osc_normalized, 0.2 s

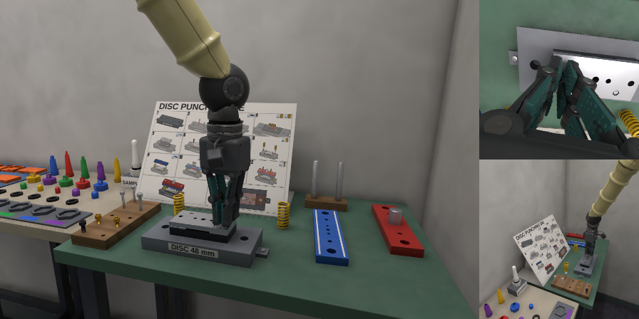R 541 -358 877, 0 0 -100, 38 93 0, 7. Base. Camera 21 -429 1114, 97 8 -24, 8 -100 0

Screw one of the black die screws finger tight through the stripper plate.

[0.000, 0.000, 0.000, 0.000, 0.000, 0.000, 0.67, 0.000, 0.000, 0.000]
